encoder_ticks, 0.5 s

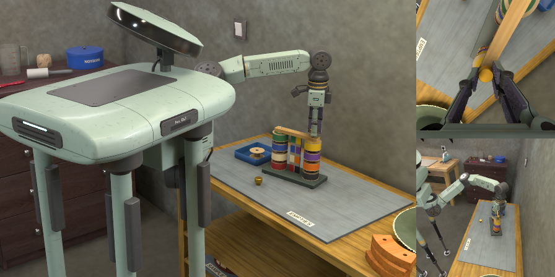R joints -32 119 86 82 62 98 -167, 750 -124 208, 0 0 -100, 91 41 0, 25. Torso joints 617. Base. Camera -832 -916 866, 73 58 -37, 62 -79 0
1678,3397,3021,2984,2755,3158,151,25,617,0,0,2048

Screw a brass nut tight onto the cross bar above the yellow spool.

1685,3342,2963,2986,2813,3205,590,19,618,0,0,2048
